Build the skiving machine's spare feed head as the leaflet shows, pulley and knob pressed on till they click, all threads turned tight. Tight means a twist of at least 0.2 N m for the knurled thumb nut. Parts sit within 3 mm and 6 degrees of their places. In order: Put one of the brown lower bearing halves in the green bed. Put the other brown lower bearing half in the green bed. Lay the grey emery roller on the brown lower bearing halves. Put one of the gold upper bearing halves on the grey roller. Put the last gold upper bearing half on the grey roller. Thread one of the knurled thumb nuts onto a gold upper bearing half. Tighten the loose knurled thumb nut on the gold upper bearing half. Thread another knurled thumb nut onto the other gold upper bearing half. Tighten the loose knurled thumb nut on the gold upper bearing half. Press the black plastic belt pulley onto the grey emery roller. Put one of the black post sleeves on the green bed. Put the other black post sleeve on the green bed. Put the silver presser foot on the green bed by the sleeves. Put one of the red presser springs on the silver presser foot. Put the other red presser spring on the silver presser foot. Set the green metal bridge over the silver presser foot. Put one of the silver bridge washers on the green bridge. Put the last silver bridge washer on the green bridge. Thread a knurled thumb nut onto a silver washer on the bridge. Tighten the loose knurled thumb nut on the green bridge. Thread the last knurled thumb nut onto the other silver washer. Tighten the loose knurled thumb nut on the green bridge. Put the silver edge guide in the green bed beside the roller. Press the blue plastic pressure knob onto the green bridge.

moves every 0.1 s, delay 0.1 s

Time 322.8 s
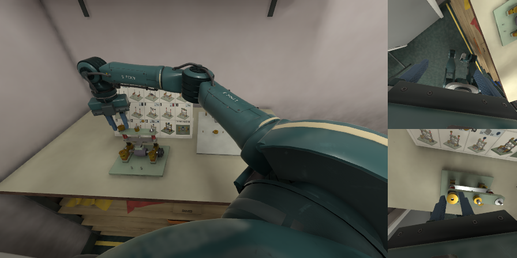C540 R426581346500600499586501552031e501534337 L419542249500600501573499568110e386501183 E458540

R500500500500443501500
R500500500501443501500
R500500500501443500500
R500500500500443500500
R500501500500443500500
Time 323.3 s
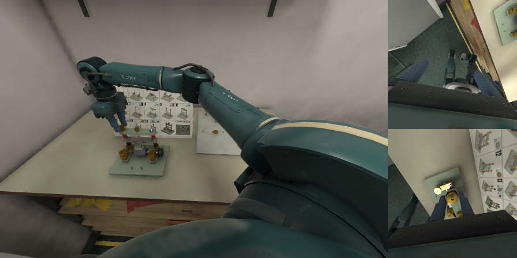C540 R426581346499600499493501600031e501534338 L419542249500600501573499568110e386501183 E458540

R500501500500443500500
R500500500501443500500
R500500500501443500500
R500500500500443500500
R500500500500443500500
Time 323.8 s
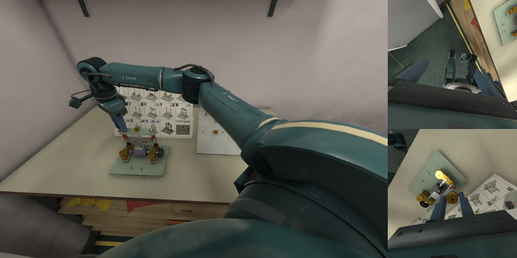C540 R426582346499600499408500540031e501534338 L419542249500600501573499568110e386501183 E458540

R500500500500443500500
R500500500500443500500
R500500500500443500500
R500500500501443500500
R500500500501443500500
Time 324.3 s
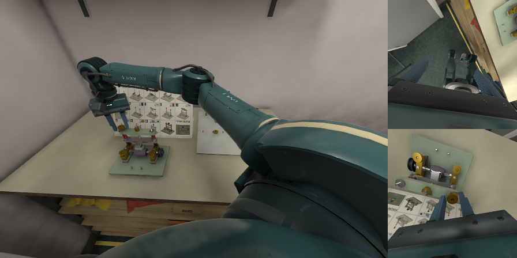C540 R426582346499600499422499437031e501535338 L419542249500600501573499568110e386501183 E458540

R500500500500446500500
R500500500500467500500
R499500500500493500469
R500500500500523500500
R500500500500546500500
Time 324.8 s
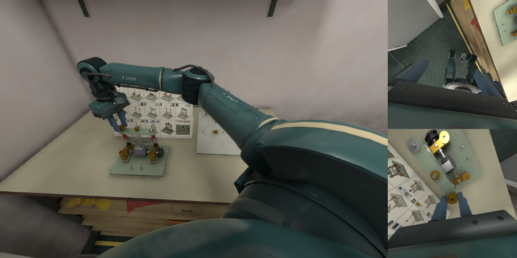C540 R426582346499600499449499414023e501535338 L419542249500600501573499568110e386501183 E458540

R500500500500556500500
R500500500499557500500
R500500500499558500500
R500500500500557500500
R500500500500557500500
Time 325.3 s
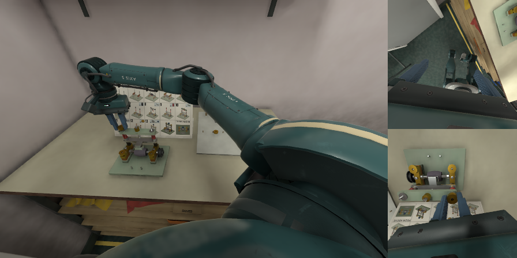C540 R426582346499600499400499494023e501535337 L419542249500600501573499568110e386501183 E458540

R500500500500557500500
R500500500499558500500
R500500500499558500500
R500500500500557500500
R500500500500557500500
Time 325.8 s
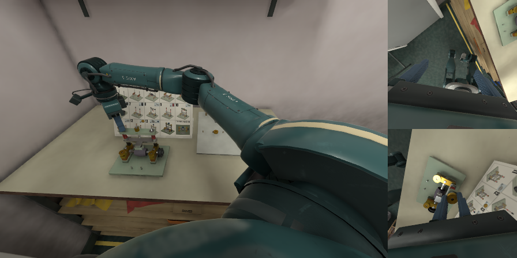C540 R426582346499600499458500591023e501535338 L419542249500600501573499568110e386501183 E458540

R500500500500557500500e501497500
R500500500499557500500
R500500500499557500500
R500500500499557500500
R500500500499557500500
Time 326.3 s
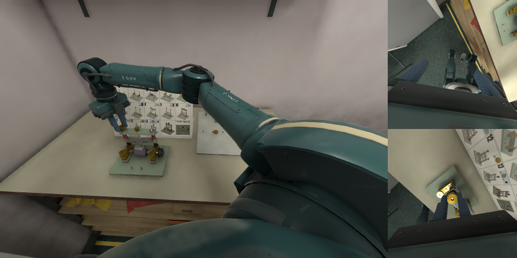C540 R426582346499600499561501579023e501534338 L419542249500600501573499568110e386501183 E458540

R500500500499557500500
R500500500500558500500
R500500500500557500500
R500500500499557500500
R500500500499557500500
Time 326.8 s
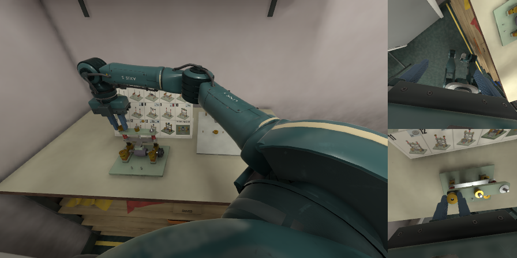C540 R426582346500600499598500481023e501534338 L419542249500600501573499568110e386501183 E458540

R500500500500557500500e501495499
R500500500500557500500
R500500500500558500500
R500500500500554500500
R500500500500533500500
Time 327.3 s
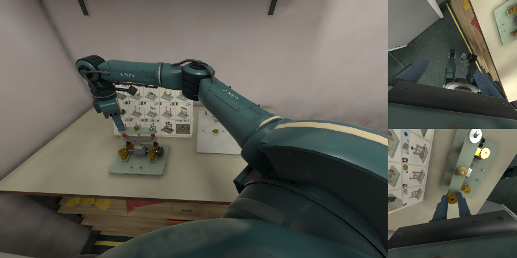C540 R426580346500600499531500405023e501531337 L419540249500600501573499568110e387500183 E458540

R500500500500511500500
hold
hold
R500500500500475500510
R500500500500451500508
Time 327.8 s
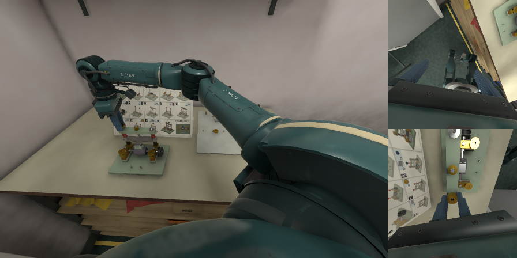C540 R426580346500600499536500407025e501531337 L419540249500600501573499568110e387500183 E458540

R500500500500444500500
R500500500500444500500
R500500500500442500500
R500500500500443500500
R500500500500443501500
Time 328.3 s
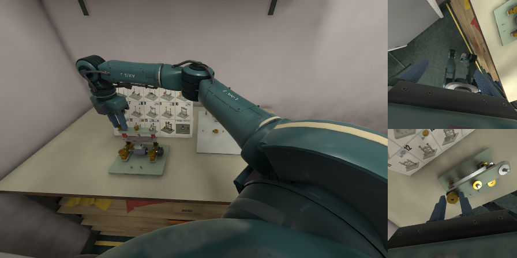C540 R426580346500600499599500488031e501532337 L419540249500600501573499568110e387500183 E458540

R500500500500443501500
R500500500501443500500
R500500500501442500500
R500500500500443500500
R500500500500443500500
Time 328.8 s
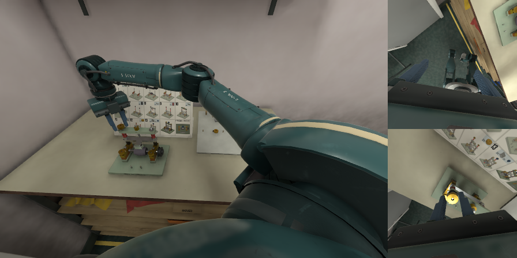C540 R426580346499600499555501583031e501533337 L419540249500600501573499568110e387501183 E458540

R500500500501444500500
R500500500501443500500
R500500500500442500500
R500500500500442500500
R500500500500443500500
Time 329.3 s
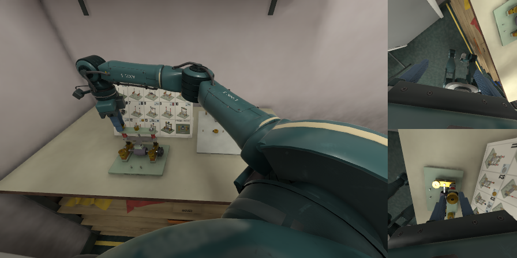C540 R426580346500600499452500588031e501533337 L419540249500600501573499568110e387500183 E458540

R500500500500443500500
R500500500500443500500
R500500500500443500500
R500500500500443500500
R500500500500443500500
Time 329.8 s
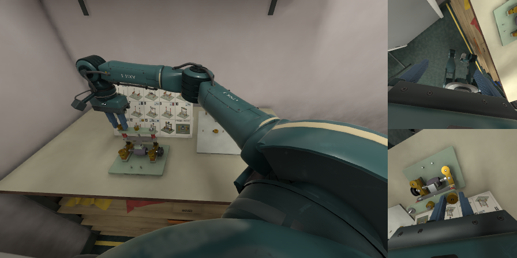C540 R426580346500600499400500497031e501533337 L419540249500600501573499568110e387501183 E458540

R500500500500443500500
R500500500500443500500
R500500500500443500500
R500500500501447500500
R500500500500467501500
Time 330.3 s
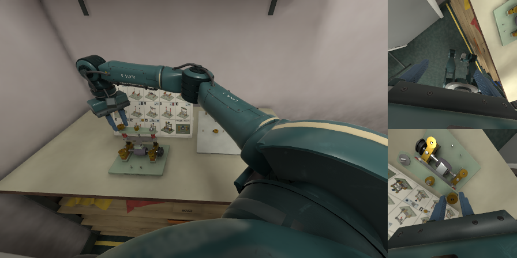C540 R426580346500600499454499411031e501534337 L419540249500600501573499568110e387500183 E458540

R500500501500493500469
R500500500500523500500
R500500500500546500500
R500500500499556500500
R500500500499557500500
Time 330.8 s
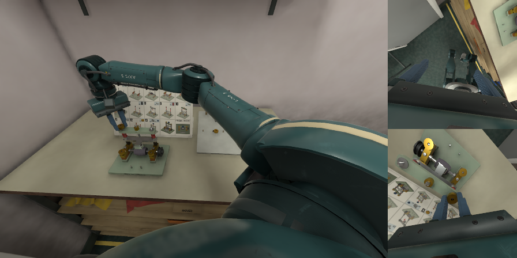C540 R426580346499600499418499442023e501534337 L419540249500600501573499568110e387500183 E458540

R500500500499557500500
R500500500500557500500
R500500500500558500500
R500500500499558500500
R500500500499557500500e501495500
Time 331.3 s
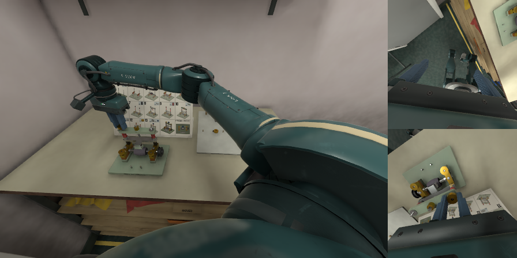C540 R426580346500600499411500546023e501534337 L419540249500600501573499568110e387500183 E458540

R500500500500557500500
R500500500500557500500
R500500500500558500500
R500500500500557500500
R500500500499557500500
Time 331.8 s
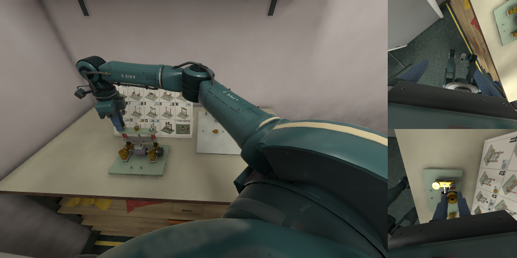C540 R426581346500600499501501600023e501533337 L419541249500600501573499568110e386501183 E458540

R500500500499557500500
R500500500499557500500
R500500500499557500500
R500500500499557500500
R500500500500557500500
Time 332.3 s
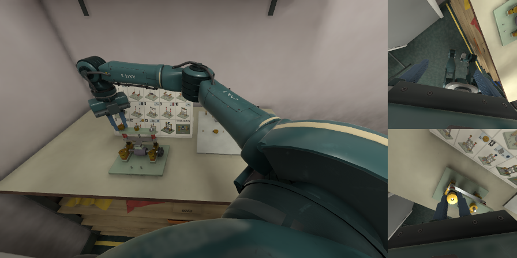C540 R426581346500600499589501546023e501532337 L419541249500600501573499568110e387501183 E458540

R500500500500558500500
R500500500499558500500
R500500500499557500500
R500500500500556500500
R500500500500557500500
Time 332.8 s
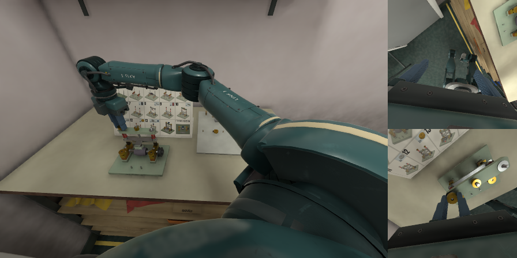C540 R426581346500600499581500441023e501532337 L419541249500600501573499568110e386501183 E458540

R500500500500557500500
R500500500500553500500
R500500500500533500500
R500500500500512500500
hold
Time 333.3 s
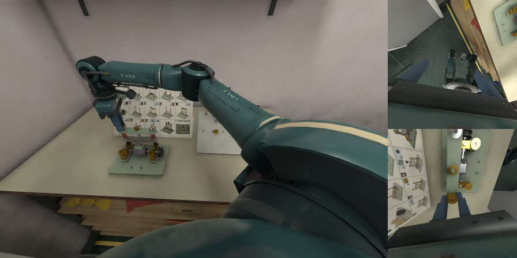C540 R426581346500600499521499402023e501532337 L419541249500600501573499568110e386501183 E458540

hold
R500500500500478500510
R500500500500456500508
R500500500500449500500
R500500500500449500500
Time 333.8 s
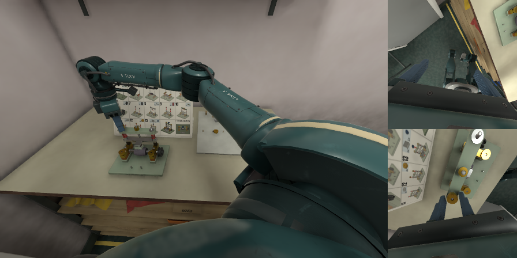C540 R426581346500600499567500426031e501532337 L419541249500600501573499568110e386501183 E458540

R500500500500449500500
R500500500500448500500
R500500500500448500500
R500500500500448500500
R500500500500449501500
